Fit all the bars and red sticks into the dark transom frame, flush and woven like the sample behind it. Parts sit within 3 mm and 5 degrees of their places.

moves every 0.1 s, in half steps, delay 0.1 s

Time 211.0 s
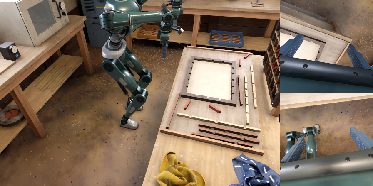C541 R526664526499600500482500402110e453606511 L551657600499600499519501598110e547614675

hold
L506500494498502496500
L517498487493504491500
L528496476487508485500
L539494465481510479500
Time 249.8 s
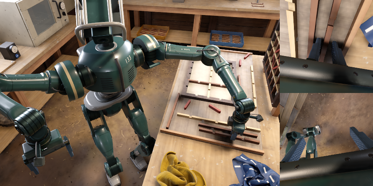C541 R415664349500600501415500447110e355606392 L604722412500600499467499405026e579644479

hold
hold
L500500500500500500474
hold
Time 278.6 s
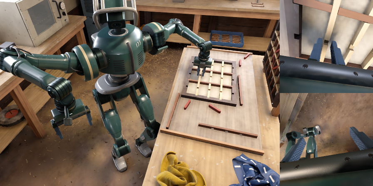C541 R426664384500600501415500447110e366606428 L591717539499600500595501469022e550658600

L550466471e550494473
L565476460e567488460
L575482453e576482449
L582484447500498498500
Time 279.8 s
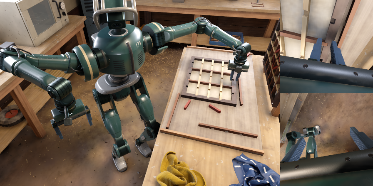C541 R426664384500600501415500447110e366606428 L640712510499600499596501472022e589642559

L535510488
L510504499
Le498492498
hold
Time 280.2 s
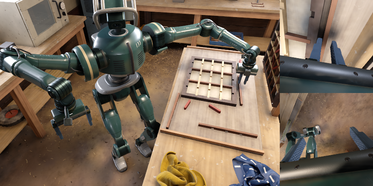C541 R426664384500600501415500447110e366606428 L647714507500600499596500472022e590641553

hold
hold
L498512502
L498526500
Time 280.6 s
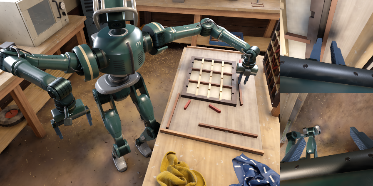C541 R426664384500600501415500447110e366606428 L647714507500600499596500472022e590640553

L498536500
L500538500
L500534500
L500524500
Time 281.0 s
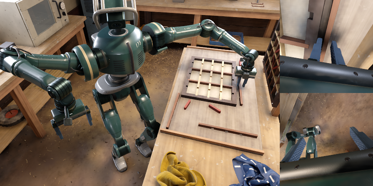C541 R426664384500600501415500447110e366606428 L647721507500600499596500472022e591642551

L500512500
hold
hold
L500500500500500500478
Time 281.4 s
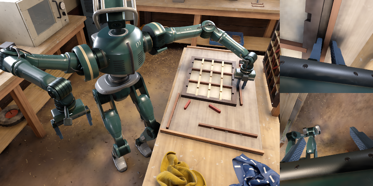C541 R426664384500600501415500447110e366606428 L647724507500600499596500472022e591643550

hold
hold
hold
hold
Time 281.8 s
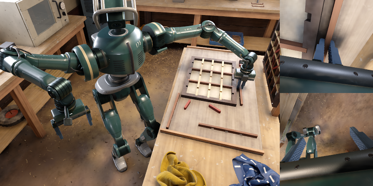C541 R426664384500600501415500447110e366606428 L647724507500600499596500472011e591643550

hold
L500482500
L500464500
L498454502
L494454506
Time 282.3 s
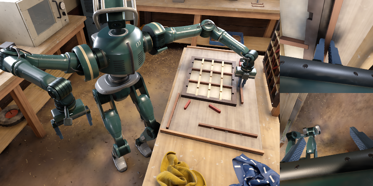C541 R426664384500600501415500447110e366606428 L647719507500600499596500472011e591642552

L487466509500508500500
L483480511500516500500
L477490516500526500500
L471490520500534502500
